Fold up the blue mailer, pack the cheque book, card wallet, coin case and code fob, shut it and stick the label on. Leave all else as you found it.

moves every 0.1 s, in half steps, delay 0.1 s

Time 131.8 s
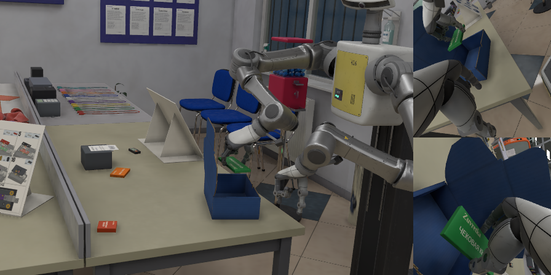C514 R530625669486588546403497475038t512509634i517578636m507549568r489546560e540546735 L571636611500600500555500417051t511495634i516403635m507453580r489456571e667604586

R502584499e517558486
R500584506e516554491
R500582506e518564496
R503578503e521570500
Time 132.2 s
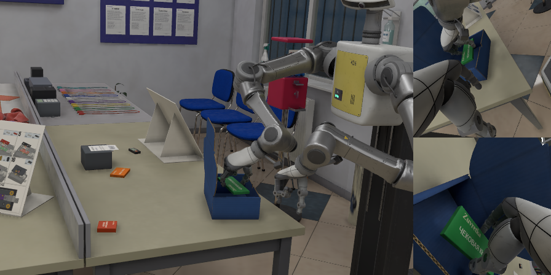C514 R530641668486588546403497476038t512509634i517578636m507549568r489546560e545557730 L571636611500600500555500417051t511495634i516403635m507453580r489456571e667604586

R503562503e518554498
R501544504e514532498
R499528504
R501518504
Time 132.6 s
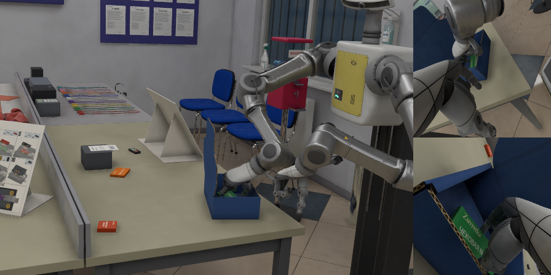C514 R530655668485588545403497475038t512509634i517578636m507549568r489546560e548569729 L571637611500600500555500417051t511495634i516403635m507453580r489456571e667604586

R501508502
R503502501
hold
hold
hold
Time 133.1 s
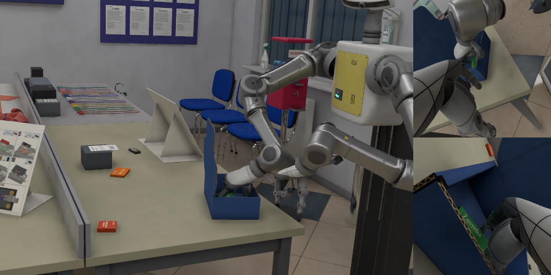C514 R530658668485588545403496475038t512509634i516578636m507549568r489546560e549570729 L571637611500600500555500417051t511495634i516403635m507453580r489456571e667604586

R501500504t502514499i501487497
R501498504t501505500i501496499
Rt500499500i500501500
hold
Rt500499500i500501500
R501494502
R501470502t499497500i500503500
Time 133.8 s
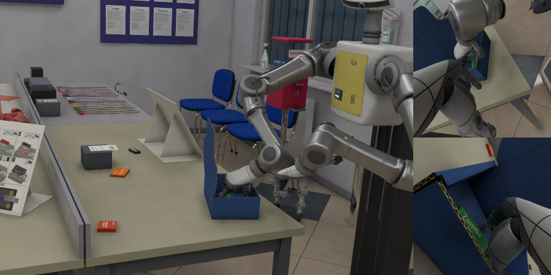C514 R530658668485588545403496475041t512507634i516580636m507549568r489546560e549570729 L571637611500600500555500417051t511495634i516403635m507453580r489456571e667604586

R501442504t499494500i500508500m500499504r500499503
R502430506t499492500i500514500m500498507r500498506e480458511
R502430512499502498500t499493500i500515500m500498508r500498508e479454513
R500436532496506499500t499497500m500499508r500498507e473460534
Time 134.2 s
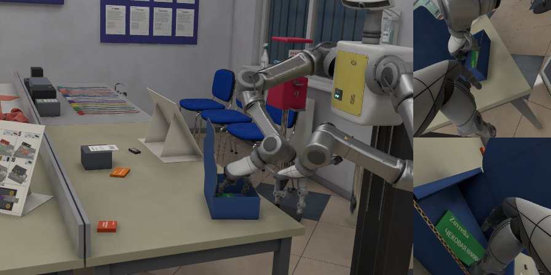C514 R530648668485588545403496475049t511502634i516587636m507548571r489545563e546564731 L571637611500600500555500417051t511495634i516403635m507453580r489456571e667604586

R499446557492510501500t500501500r500499505e468468557
R499462582489512499500m500500504r500500503e466480576
R498474599487516498500t500503500r500500502e467490595
R498480606487516498500t500502500e472490602
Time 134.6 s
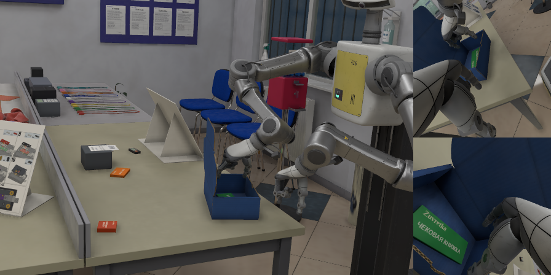C514 R530636679488591540402495481056t510500634i516597636m507547579r489543570e539557744 L571637611500600500555500417051t511495634i516403635m507453580r489456571e667604586

R498482606487516498500t500503500e479490604
R500482603487518498500t500503500e486494605
R500480603487518498500e493494607
R498480606487516498500e499488614
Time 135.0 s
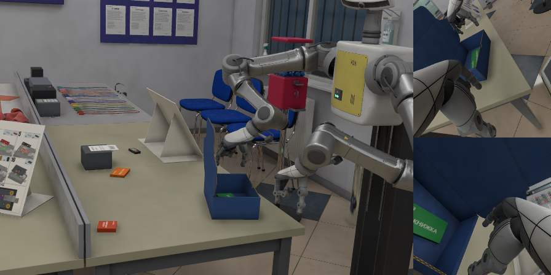C514 R530632700493595530400495493053t511503634i516597636m507547580r489543571e534555767 L571637611500600500555500417051t511495634i516403635m507453580r489456571e667604586

R497482602487516498500e506486609
R498486587489514497500e510488591
R501488567493512498500e510486570
R502492537e506490538
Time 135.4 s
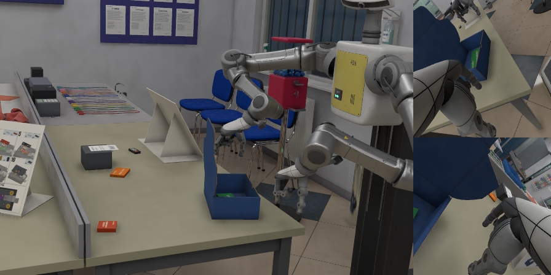C514 R529629721497598520400496505052t511504634i516597636m507547580r489543571e535552791 L571636612500600500555500417051t511495634i516403635m507453580r489456571e667604586

R502496512500502500500
hold
hold
hold
